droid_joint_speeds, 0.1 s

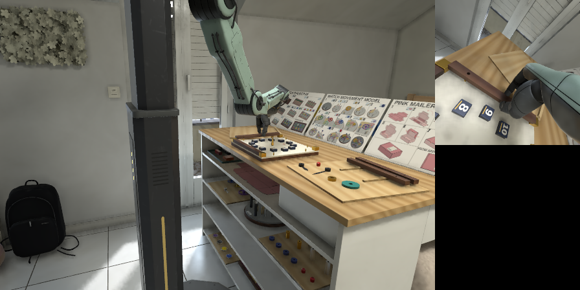R joints -34 33 67 31 -78 -55, 557 454 60, -1 1 -100, 3 100 1, 7, tips 21 38 148, 21 73 150, 8 54 75, -13 52 67. Torso joints 725. Base. Camera -231 -804 371, 37 90 -25, 93 -38 0

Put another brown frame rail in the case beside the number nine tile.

[0.00, -0.02, 0.01, -0.01, 0.03, 0.04, 1.00, 0.000, 0.000, 0.000, 0.000, 0.000, 0.000, 0.000, 0.000, 0.000, 0.000, 0.000, 0.000, 0.000, 0.000, 0.000, 0.00]
